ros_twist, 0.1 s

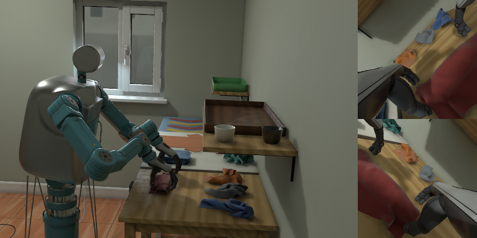R 488 -137 33, 0 0 -100, 100 6 0, 63, tips 15 8 125, 21 85 126, 4 85 125. L 496 83 33, 0 0 -100, -100 7 0, 67, tips 15 -6 125, 21 -87 126, 4 -88 125. Base. Camera 613 -1930 710, -4 98 -21, 100 4 4

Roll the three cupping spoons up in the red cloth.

right_twist: {linear: {x: 0.001, y: 0.000, z: -0.029}, angular: {x: 0.00, y: 0.00, z: 0.00}}
right_gripper: {position: 0.063}
right_thumb: {thumb_x: 0.000, thumb_y: 0.000, thumb_z: 0.000}
right_index: {index_x: 0.000, index_y: 0.000, index_z: 0.000}
right_middle: {middle_x: 0.000, middle_y: 0.000, middle_z: 0.000}
left_twist: {linear: {x: 0.002, y: -0.005, z: -0.029}, angular: {x: 0.01, y: -0.01, z: 0.24}}
left_gripper: {position: 0.066}
left_thumb: {thumb_x: 0.000, thumb_y: 0.000, thumb_z: 0.000}
left_index: {index_x: 0.000, index_y: 0.000, index_z: 0.000}
left_middle: {middle_x: 0.000, middle_y: 0.000, middle_z: 0.000}
cmd_vel: {linear: {x: 0.000, y: 0.000}, angular: {z: 0.00}}
